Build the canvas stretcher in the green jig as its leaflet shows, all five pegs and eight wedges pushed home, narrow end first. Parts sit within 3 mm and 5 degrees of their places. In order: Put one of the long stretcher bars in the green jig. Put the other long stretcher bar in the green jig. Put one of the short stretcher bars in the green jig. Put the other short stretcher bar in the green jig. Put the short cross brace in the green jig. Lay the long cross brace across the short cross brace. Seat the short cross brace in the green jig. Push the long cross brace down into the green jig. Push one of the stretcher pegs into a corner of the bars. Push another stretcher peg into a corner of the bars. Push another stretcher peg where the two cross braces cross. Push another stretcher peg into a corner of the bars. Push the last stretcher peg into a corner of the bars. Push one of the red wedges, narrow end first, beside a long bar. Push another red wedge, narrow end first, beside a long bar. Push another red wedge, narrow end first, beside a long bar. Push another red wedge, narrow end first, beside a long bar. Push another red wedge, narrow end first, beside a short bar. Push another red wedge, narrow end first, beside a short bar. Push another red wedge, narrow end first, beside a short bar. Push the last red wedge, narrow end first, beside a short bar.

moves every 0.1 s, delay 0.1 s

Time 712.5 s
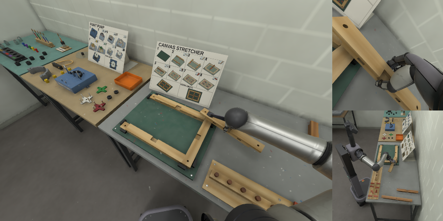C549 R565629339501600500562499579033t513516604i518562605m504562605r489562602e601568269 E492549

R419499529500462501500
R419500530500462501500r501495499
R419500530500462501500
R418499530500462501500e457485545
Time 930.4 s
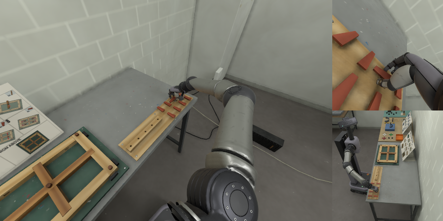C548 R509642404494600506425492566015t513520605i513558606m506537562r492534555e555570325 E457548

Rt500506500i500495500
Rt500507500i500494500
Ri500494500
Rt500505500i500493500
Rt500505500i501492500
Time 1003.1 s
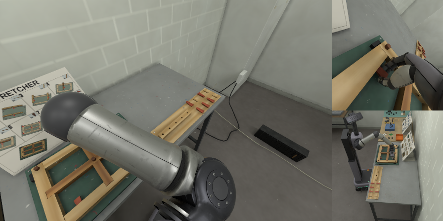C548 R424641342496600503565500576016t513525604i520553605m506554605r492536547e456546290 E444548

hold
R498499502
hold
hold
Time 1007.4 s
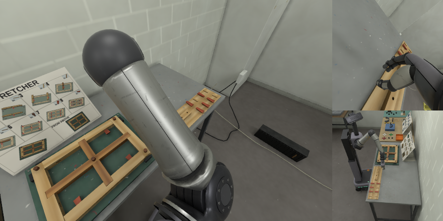C548 R492629367497600502566501575030t512518604i520561606m506561605r492534555e481525303 E444548

R580499525e530505530
R580499525500502498500e535506531
R579499526
R579499526500502498500
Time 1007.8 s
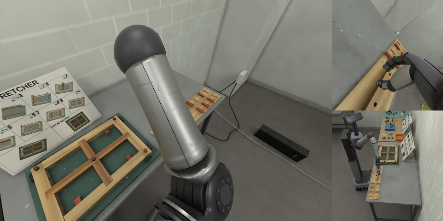C548 R517629375498600501567501574030t512518604i520561606m506561605r492534555e492527313 E444548

R580499526
R579499525
R576499524500501499500
R569500522
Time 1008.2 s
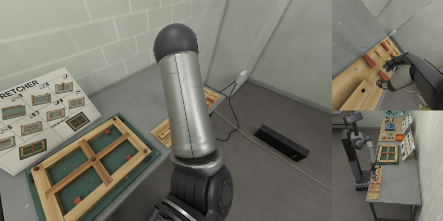C548 R542629384499600500568500573030t512518604i520561606m506561605r492534555e512529320 E444548

R555504517500501499500
R539508511500501499500
R523512506
R512514503
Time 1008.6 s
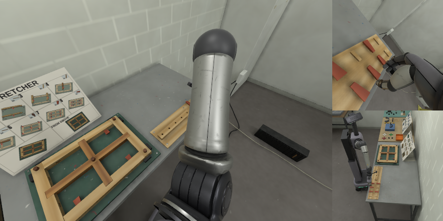C548 R559630389499600500569500572030t512518604i520561606m506561605r492534555e526533323 E444548

R505511501
R501507500
hold
hold
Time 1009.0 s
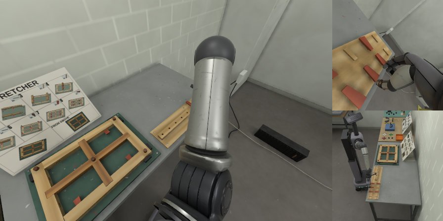C548 R562634390500600500569500572030t512518604i520561606m506561605r492534555e526536325 E444548

hold
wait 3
R498498500
Re507499498
hold
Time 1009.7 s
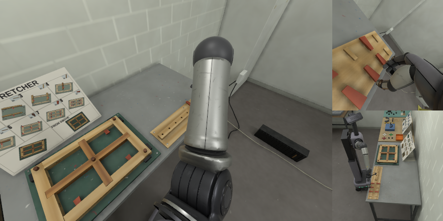C548 R562634390500600500569500572030t512518604i520561606m506561605r492534555e525536325 E444548

hold
hold
hold
hold
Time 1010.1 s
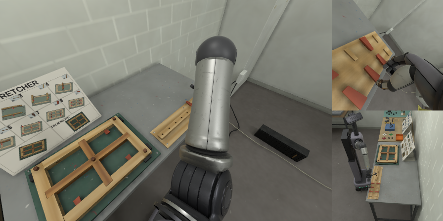C548 R561634390500600500569500572030t512518604i520561606m506561605r492534555e527535325 E444548

R500509498
R500518498
R500524498
R500523499
R499516499
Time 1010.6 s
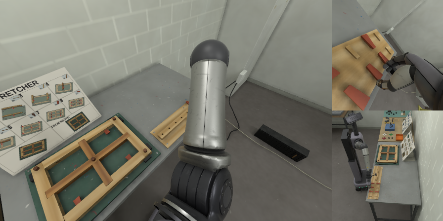C548 R561638390500600500569500572030t512518604i520561606m506561605r492534555e523539327 E444548

hold
hold
R500500499
R500500499
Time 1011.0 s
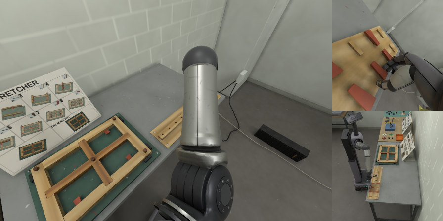C548 R561642390500600500569500572030t512518604i520561606m506561605r492534555e520543330 E444548

hold
hold
Rt501504500i500494500m500496500
Rt501505500m500495500
Ri500493500m500495500
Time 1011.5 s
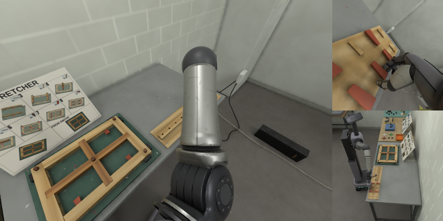C548 R562642390500600500569500572026t512519605i520558606m506559605r492534555e520543330 E444548

Rt500504500i500493500m500495500
Rt500504500i500493500m500495500
Rt500499500m500495500
Rt500502499i500497499m500499499
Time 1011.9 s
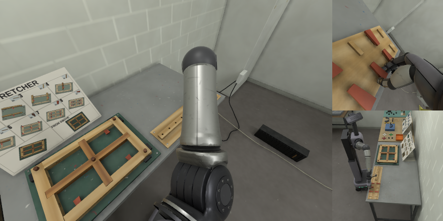C548 R562642390500600500569500572018t513522605i520551606m506554606r492534555e520543330 E444548

Rt501508498i499496498m499498499r500500499
Rt501512497i499496498r500500497
Rm500497499
Ri499495499
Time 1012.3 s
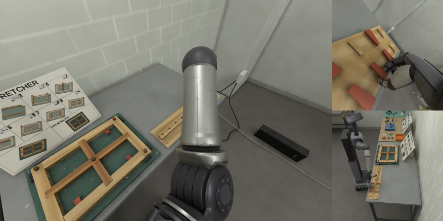C548 R562642390500600500569500572016t512523604i520551606m505554605r492534553e520543330 E444548

Rt501509498i499494498m500496498r500500498
Rr500500498
R499498499r500500498
R499494499
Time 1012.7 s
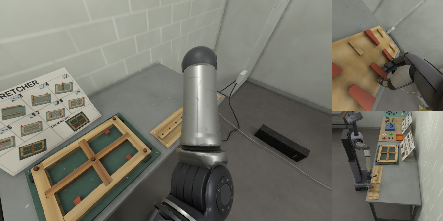C548 R562642390500600500569500572016t512523604i520551606m505553605r492534551e520543330 E444548

R499488499r500500498
R499478499
R500470499
R500467498m500497499r500501498
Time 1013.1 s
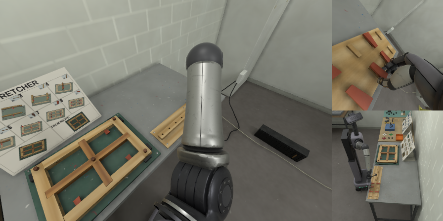C548 R561638390500600500569500572016t512523604i520550606m505553605r492534549e522540328 E444548

R500469498
R500478499
R499488499499500500500
Rr500501499
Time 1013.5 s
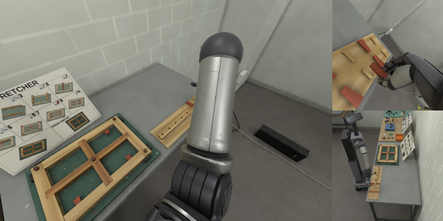C548 R562630390500600500569500572016t512523604i520550606m505553605r492535547e528533323 E444548

hold
hold
hold
R499491499e498496498
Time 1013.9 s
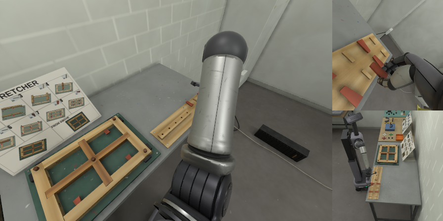C548 R562629390500600499569500572016t512523604i520550606m505553605r492536547e530532322 E444548

R499483499e499492494
R499471499e500485488
R499463499e502482483
R499458499e502480481
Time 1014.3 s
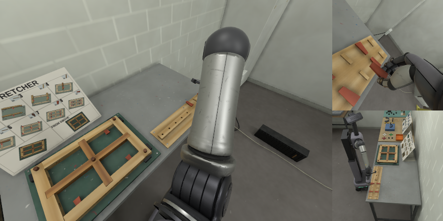C548 R561624390500600499569500572016t512523604i520550606m505553605r492536547e529530320 E444548

R500457499e501481481
R499462499e499484484
R499470499e498488488
R499481499
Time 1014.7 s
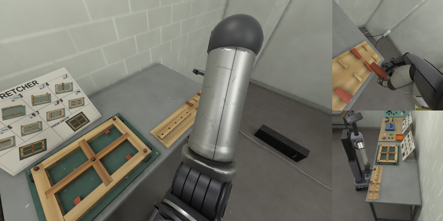C548 R561610390500600500569500572016t512523604i520550606m505553605r492536547e529523313 E444548

hold
hold
hold
hold
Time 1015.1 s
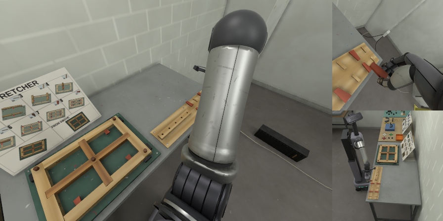C548 R561608390500600499569501572016t512523604i520550606m505553605r492536547e529522312 E444548

B500500501
B500504508
B500512520
B500521534
R496496497 B499528548
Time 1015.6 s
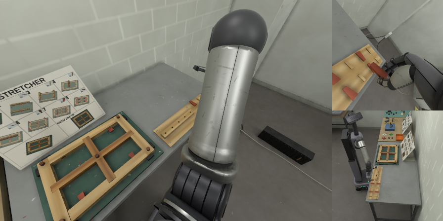C548 R561608389500600499569501572016t512523604i520550606m505553605r492536547e529522312 E444548

B498534558
B498538566
B498540571
B498541572
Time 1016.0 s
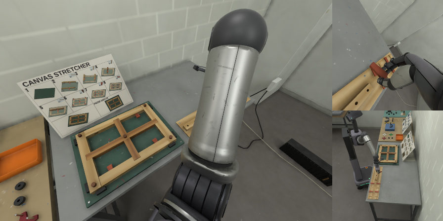C548 R561608390500600499569501572016t512523604i520550606m505553605r492536547e529522312 E444548

B498541570
B498538565
B498533557
B499526547
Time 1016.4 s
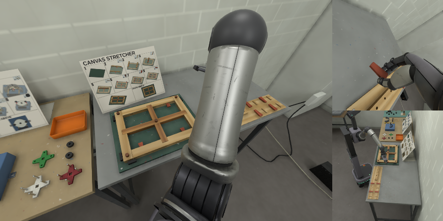C548 R562607390500600499569500572016t512523604i520550606m505553605r492536547e532522314 E444548

B500519534
B500511520
hold
hold
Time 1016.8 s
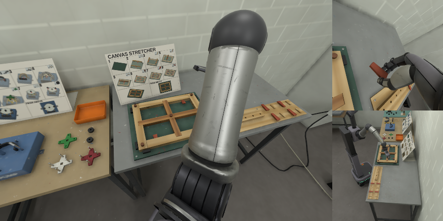C548 R562607390500600499569500572016t512523604i520550606m505553605r492536547e530522313 E444548

hold
hold
hold
hold
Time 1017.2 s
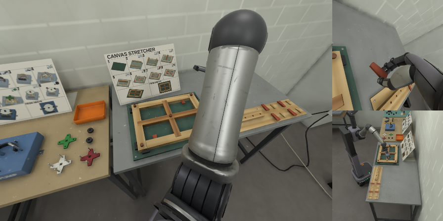C548 R561608390500600499569501572016t512523604i520550606m505553605r492536547e529522312 E444548

hold
hold
R493501498500501499500t502510498i499495499
R484502496499503499500e477500505
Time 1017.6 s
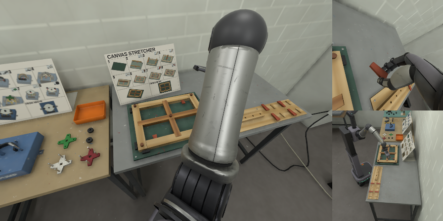C548 R561608390500600499569500572016t512523604i520551606m505553605r492536547e528522312 E444548

R468506494498506497500
R453510492496508496500
R438514489495511494500
R428518487493513494500
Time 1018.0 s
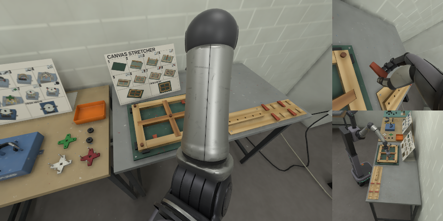C548 R551610388503600497574500567016t513523605i520551606m505553605r492536547e518522314 E444548

R422520485493515493500
R420521484492515494500
R419521484492515494500e449525501
R419520484491515494500e457527502
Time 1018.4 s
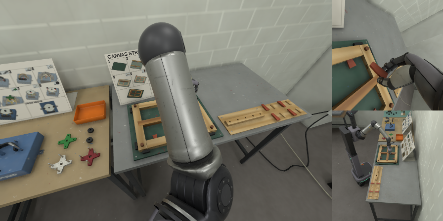C548 R525617383510599487585499553016t513523605i520551606m505553605r492536547e492529315 E444548

R419520484491515495500
R420520484491515495500
R420520484491515496500
R421520484491515496500
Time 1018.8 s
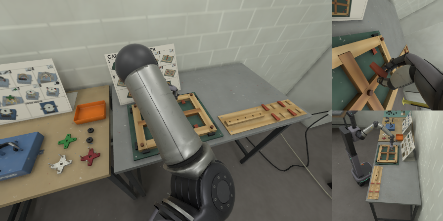C548 R499623379513596476592498539016t513523605i520551606m505553605r492536547e480539316 E444548

R428519485491514497500
R438518487492512497500
R454523490494509498500
R470527493496506499500
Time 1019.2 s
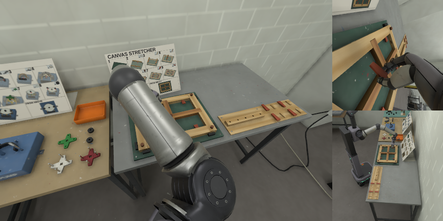C548 R479629374512593466597496526016t513523605i520551606m505553605r492536547e473554319 E444548

R484528495
R493524497
R498516498
hold
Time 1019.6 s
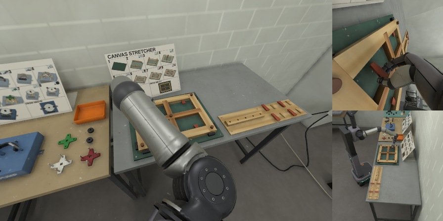C548 R474637373512593464597497523016t513523605i520551606m505553605r492536547e472562320 E444548

hold
hold
hold
Rt500509498i499494498
hold
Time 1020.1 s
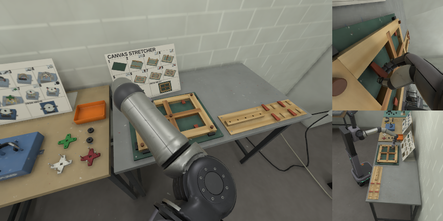C548 R474638373512593464597497523016t513523605i520551606m505553605r492536547e472564320 E444548

hold
R501499498
hold
hold
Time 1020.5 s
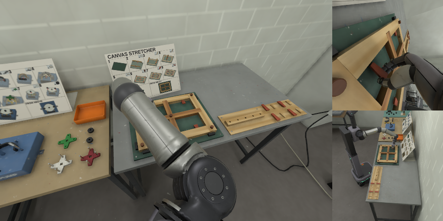C548 R474639373511593464597497523016t512523605i520551606m505553605r492536547e472564320 E444548

hold
R500500502500501500500
R499500504500502501500
R499500506
R498499506
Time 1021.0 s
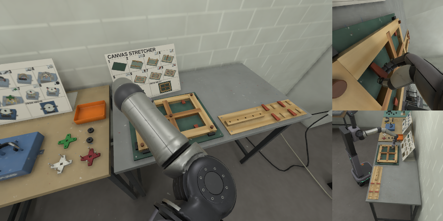C548 R474639374511593464598497522016t512523605i520551606m505553605r492536547e473565321 E444548

R499498505
R499497503
R499496502
R499496501501500500500
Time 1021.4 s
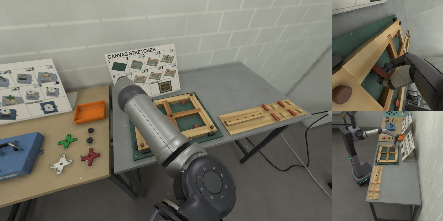C548 R474638376510593464598498521016t512523605i520551606m505553605r492536547e474567322 E444548

R500497500505500501500
R501498498509500502500
R501499496512500503500
R501500496514500504500
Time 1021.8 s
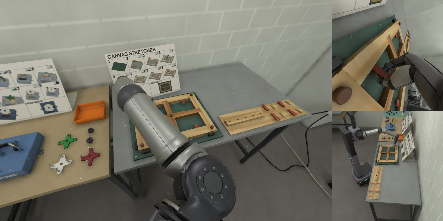C548 R474638377509595469598498521016t512523605i520551606m505553605r492536547e473563320 E444548

R501502496515500504500
R501503497515500504500
R501503498514500504500
R500503499513500504500
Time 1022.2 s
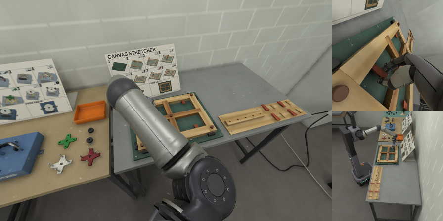C548 R474639376505598482598499521016t512523605i520551606m505553605r492536547e470557317 E444548

R500504500512500504500
R499503502511500503500
R499502502508500502500
hold
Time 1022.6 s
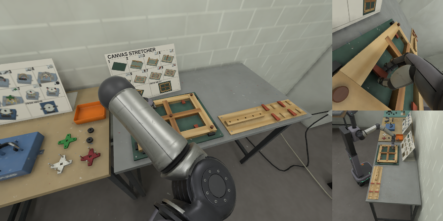C548 R473641377501600497598500521016t512523605i520551606m505553605r492536547e467554313 E444548

hold
hold
hold
R500500500503500501500
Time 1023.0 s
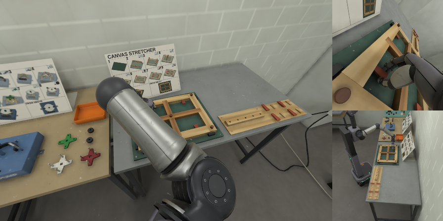C548 R473641378500600500598500521016t512523605i520551606m505553605r492536547e467554312 E444548

R499500502504500502500
R498500505505500502500
R498499506
R498499507502499501500t502510497m500497499
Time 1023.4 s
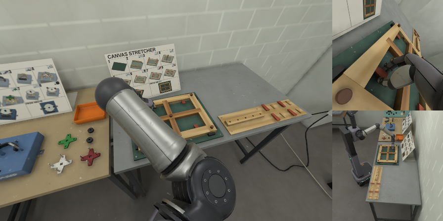C548 R473641379499600503598501521016t512523605i520551606m505553605r492536547e467554312 E444548

R499499507501498500500
R499499505
hold
hold
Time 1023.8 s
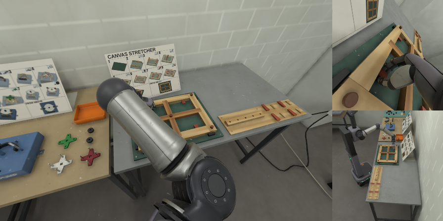C548 R472642381498600504597501523016t512523604i520551606m506553605r492536547e467555313 E444548

hold
Rt501507499i499496499m500498500
Rt500502500i500499500m500499500
Rt500499500i500501500m500501500
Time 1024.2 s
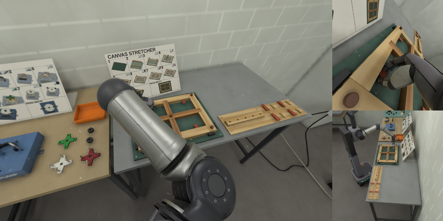C548 R472641382498600504597501523017t512523605i520551606m506554606r492536547e467555313 E444548

Rt500498500i500502500m500502500
Rt501497500i500503500m500504500
Rt501496500i500505500m500505500
Rt500496500i500509500m500505500r500499504
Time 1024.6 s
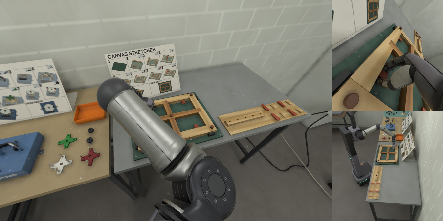C548 R472641382498600504597501523024t512520605i520554606m506557605r492536547e467555313 E444548

Rt500498500r500499505
Ri500505499r500500506
Ri500501499r500499505
R500498499r500499504
